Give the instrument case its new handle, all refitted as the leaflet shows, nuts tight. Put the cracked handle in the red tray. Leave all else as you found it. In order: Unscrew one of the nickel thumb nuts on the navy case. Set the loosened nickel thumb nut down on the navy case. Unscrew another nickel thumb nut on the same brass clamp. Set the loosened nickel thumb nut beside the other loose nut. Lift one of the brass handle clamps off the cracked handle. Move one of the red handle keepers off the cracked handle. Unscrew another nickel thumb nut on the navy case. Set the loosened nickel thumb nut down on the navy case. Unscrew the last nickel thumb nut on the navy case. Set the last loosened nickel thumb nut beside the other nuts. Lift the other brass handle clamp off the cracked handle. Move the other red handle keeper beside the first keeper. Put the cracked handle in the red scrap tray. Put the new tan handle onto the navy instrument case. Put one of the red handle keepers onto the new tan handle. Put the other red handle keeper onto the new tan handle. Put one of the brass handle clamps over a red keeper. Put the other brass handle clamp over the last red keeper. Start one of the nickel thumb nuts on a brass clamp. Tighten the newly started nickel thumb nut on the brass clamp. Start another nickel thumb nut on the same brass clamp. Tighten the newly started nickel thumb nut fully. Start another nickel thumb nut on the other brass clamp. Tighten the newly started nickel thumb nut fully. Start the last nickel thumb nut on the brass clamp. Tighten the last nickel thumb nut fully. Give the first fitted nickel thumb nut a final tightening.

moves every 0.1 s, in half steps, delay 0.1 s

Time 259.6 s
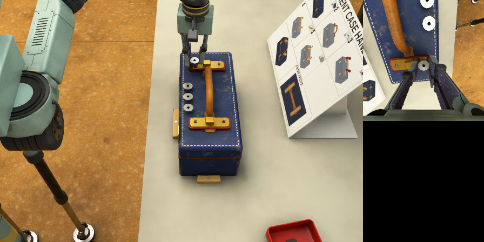C551 R505661439500600500402500521022e421624461

R500504500500614500500e500502500
R500504500500614500500e498496499
R500504500500612500500
R500504500500610500500e510526507
R500504500500602500500e504508501
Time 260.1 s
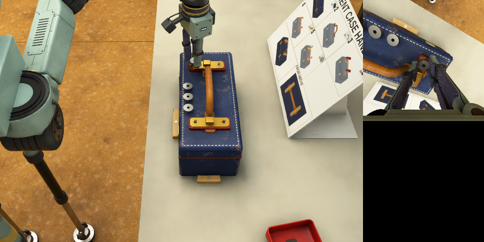C551 R505661438500600500467500594022e422625461

R500504500500584500510e496496499
R500504500500548500508
hold
hold
R500498500500494500500
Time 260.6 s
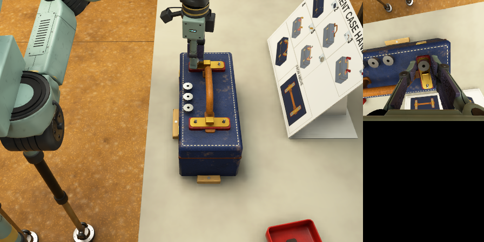C551 R505661439500600500516500599030e422627462

R500498500500466500500
R502498501500434500500
R500498500500410500500
R500496500500394500500e486456483
R500498500500390500500e491470489
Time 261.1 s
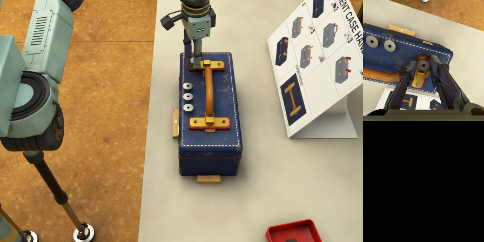C551 R505661439500600500465500594030e421623460

R502498501500388500500e497486495
R500502500500390500500e503506503
R500500500500388500500e500500500
R500500500500388500500e502504501
R499500502500390500500e499496498
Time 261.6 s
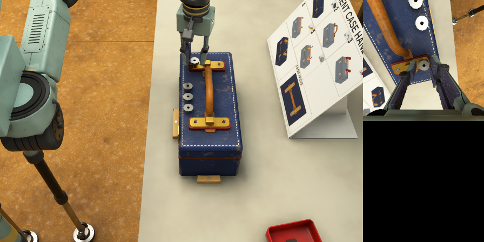C551 R505660439500600500402500518030e420619459

R500500500500392500500e499504502
R500500500500388500500
R500500500500388500500e500500500
R499500502500390500500e499506502
R499500502500388500500e501510504
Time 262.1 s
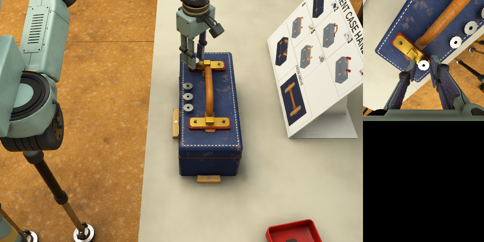C551 R505660439500600500433500426030e419618459

R500500500500388500500e498498499
R500500500500388500500e500500500
R498500499500388500500e498498499
R498500499500388500500e500500500
R498500499500390500500e501506502
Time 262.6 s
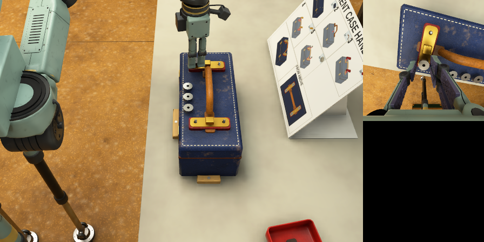C551 R505660439500600500529500404030e419619459

R500500500500388500500e500502500
R500500500500388500500e500500500
R500500500500388500500e501496498
R500500500500390500500e500500500
R500500500500388500500e500498500
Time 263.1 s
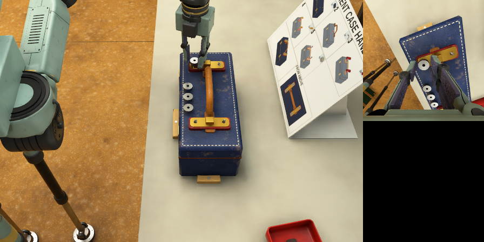C551 R505660439500600500597500475030e419619459

R501500498500388500500e503506503
R501500498500390500500e501496498
R500502500500392500500e497490495
R500500500500400500500e499496498
R500500500500416500487e503506503
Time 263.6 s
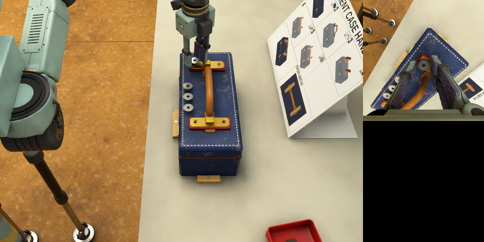C551 R505661439500600500573500569030e419618459

R500500500500450500500
R500500500
hold
hold
hold
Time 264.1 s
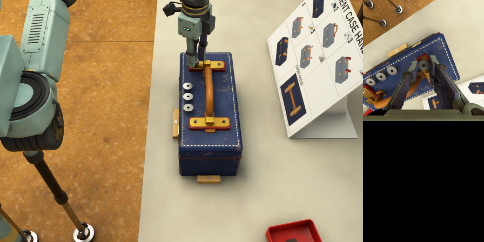C551 R505661438500600500548500588023e419618459

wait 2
R500500500500534500500e506520508
R500500500500568500500
R500500500500592500500
R500500500500604500500e505514504
R500500500500612500500
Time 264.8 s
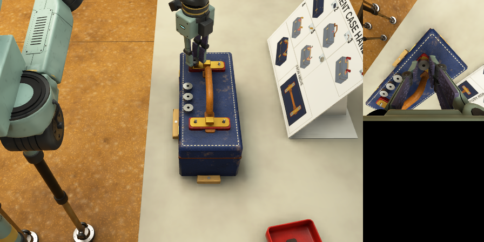C551 R505661439500600500580500560023e421623461

R500500500500614500500e502502501
R500500500500610500500e500498500
R500500500500612500500e498496499
R500500500500612500500e502502501
R500500500500614500500e502498499
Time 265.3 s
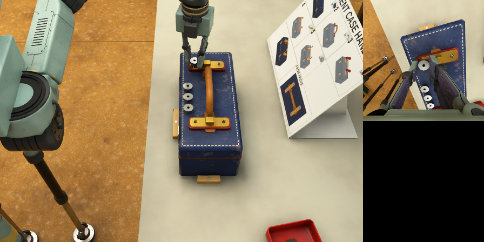C551 R505661439500600500593500464023e421624461

R500500500500612500500e502498499
R500500500500614500500e501496498
R500500500500610500500e500500500
R500500500500612500500e498498499
R500500500500612500500e500500500
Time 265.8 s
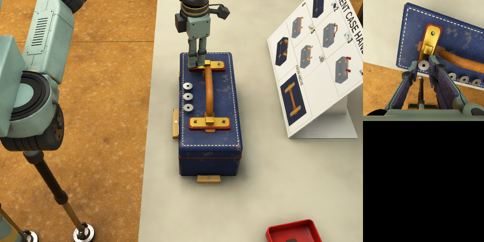C551 R505661439500600500517500401023e421624461

R500500500500614500500e502498499
R500500500500612500500e506502500
R500500500500612500500e506508502
R500500500500610500500e502500501
R500500500500610500500e502500501
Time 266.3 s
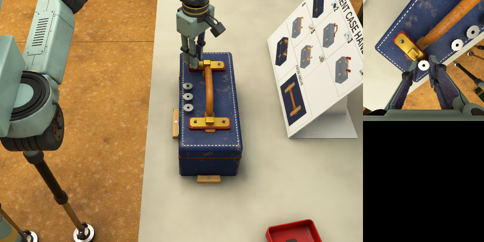C551 R505661439500600500424500435023e421625461

R500500500502612501500e501496498
R500500500502610501500e502500499
R500500500500612500500e498496499
R500500500500614500500e500500500
R500500500500612500500e498496499
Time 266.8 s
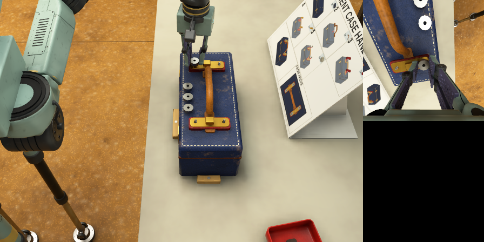C551 R505661439500600500405500531023e422625461

R500500500500610500500e500502500
R500500500500610500500e498496499
R500500500500612500500
R500500500500598500500
R500500500500582500510e508524507
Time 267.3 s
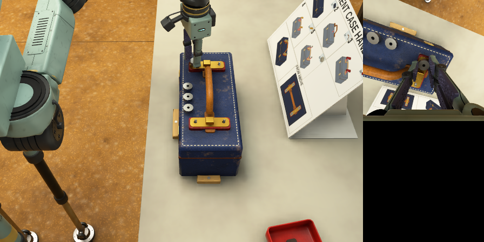C551 R505661438500600500478500598022e422625461

R500500500500548500507
R500500500500518500500
hold
hold
hold
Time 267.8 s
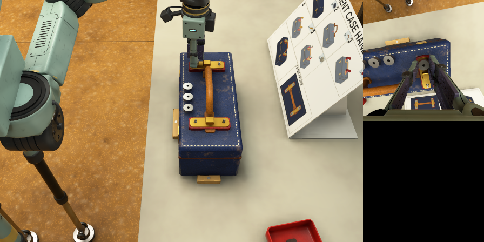C551 R505661438500600500517500599022e423629462

hold
hold
R500500500500494500500
R500500500500466500500
R500500500500436500500
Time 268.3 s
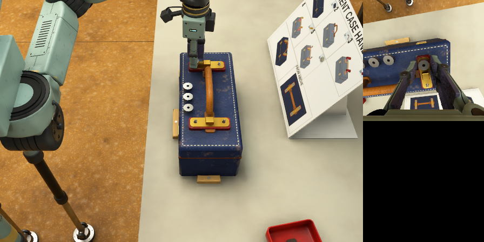C551 R505661438500600500515500599030e423628462

R500498500500410500500
R500498500500394500500
R502498501500390500500e484454483
R502498501500390500500e489470488
R500500500500388500500e493488496
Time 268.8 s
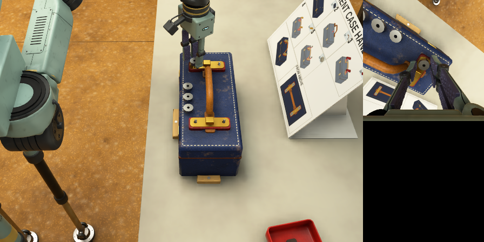C551 R505661438500600500439500579030e420620460

R500502500500390500500e498502501
R499500502500390500500e498498499
R500500500500388500500e500500500
R500500500500388500500e498498499
R500500500500388500500e501508502
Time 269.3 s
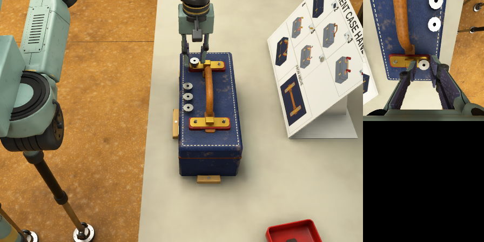C551 R505660439500600500401500488030e420619459

R499500502500390500500e498500499
R499500502500390500500e499504502
R500500500500390500500e498496499
R500500500500390500500e500500500
R498500499500388500500e497494497
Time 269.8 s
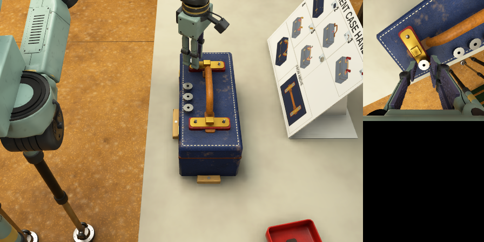C551 R505661439500600500458500409030e419619459

R498500499500390500500e500502500
R500500500500390500500e502502501
R500500500500390500500e503506503
R500500500500386500500e500498500
R498500499500386500500e500500500
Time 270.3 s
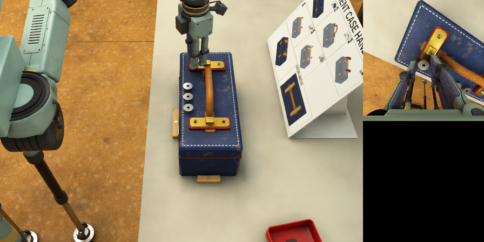C551 R505660439500600500556500417030e419619459

R498500499500390500500e499494498
R500500500500390500500e500500500
R500500500500390500500e503506503
R500500500500388500500e502502501
R500500500500388500500e501496498
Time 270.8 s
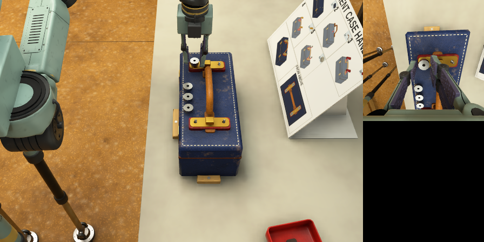C551 R505661439500600500600500506030e419619459

R500500500500392500500e501496498
R500500500500402500500e501498498
R500500500500416500500
R501500498500450500500e499494498
hold
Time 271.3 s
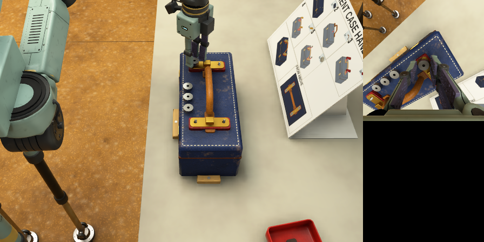C551 R505661439500600500555500583030e419617458

hold
R500500500500500500488
hold
hold
hold
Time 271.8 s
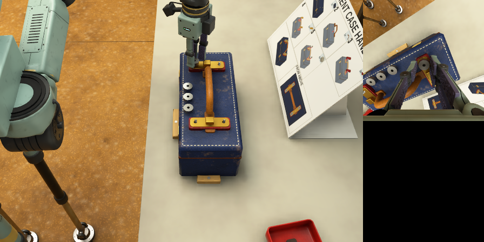C551 R505661438500600500548500588025e419618458

R500500500
hold
hold
hold
R500500500500534500500
R500500500500570500500
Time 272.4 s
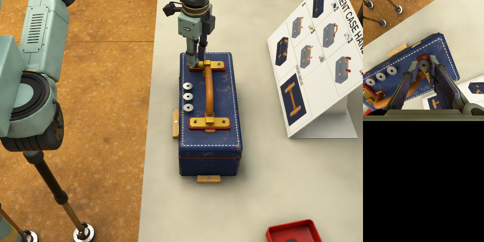C551 R505661439500600500550500587022e419618458

R500500500500594500500
R500500500500602500500
R500500500500608500500e507518506
R500500500500612500500e505512504
R500500500500612500500e498498499
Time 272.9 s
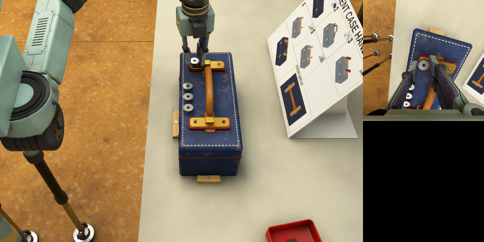C551 R505661439500600501599500513022e421624461

R500500500499610502500e502502501
R500500500499614502500e499494498
R500500500500612500500e500500500
R500500500500610500500e498496499
R500500500500612500500e499504502
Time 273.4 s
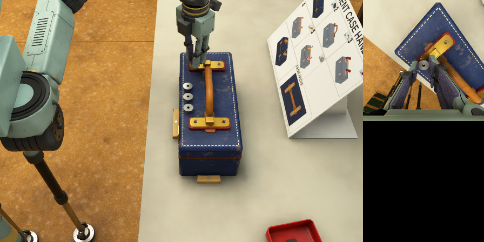C551 R505661439500600500563500422022e421624461

R500500500500612500500e501496498
R500500500500612500500e502502501
R500500500500612500500e498498499
R500500500500610500500e504504501
R500500500500612500500e504500499
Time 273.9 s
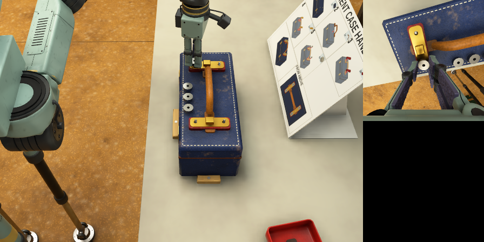C551 R505661439500600500465500406022e421624461

R500500500500610500500e502502501
R500500500500612500500e501496498
R500500500500610500500e504500499
R500500500500612500500e501496498
R500500500500614500500e502500501
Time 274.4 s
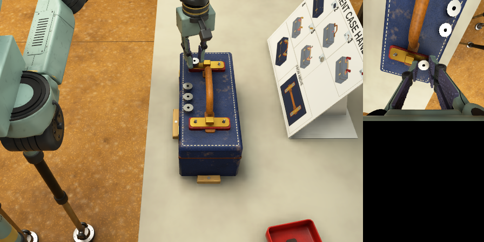C551 R505661439500600500402500481022e421625461

R500500500500610500500e501496498
R500500500500612500500e500500500
R500500500500610500500e498498499
R500500500500610500500e502500501
R500500500500612500500
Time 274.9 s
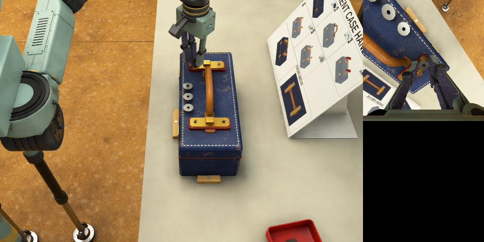C551 R505661438500600499432500574022e421624461

R500500500501610498500e499506502
R500500500501600498500e498500499
R500500500500582500510
R500500500500550500507
hold
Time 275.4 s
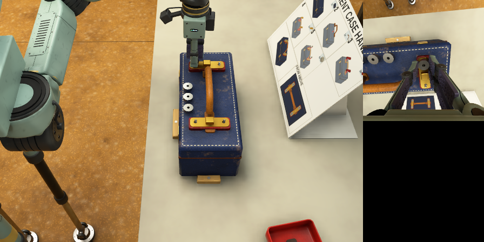C551 R505661439500600500514500599022e422627462

hold
hold
hold
R500500500500496500500
R500500500500478500500
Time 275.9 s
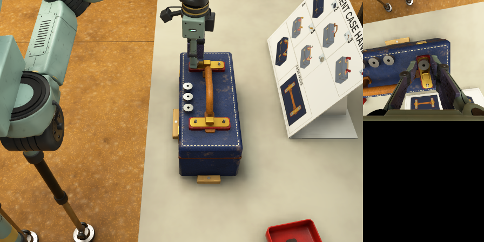C551 R505661438500600500516500599030e422628462

R500500500500454500500
R500500500500422500500e488468490
R502500501500396500500
R500500500500384500500
R500500500500384500500e494480492
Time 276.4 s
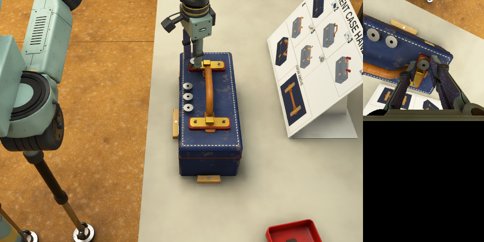C551 R505661439500600500454500589030e420622460

R500500500500382500500e497490495
R502500501500382500500e502502501
R501500504500382500500e501504502
R501502502498380499500e499504502
R499502502500382500500e498498499
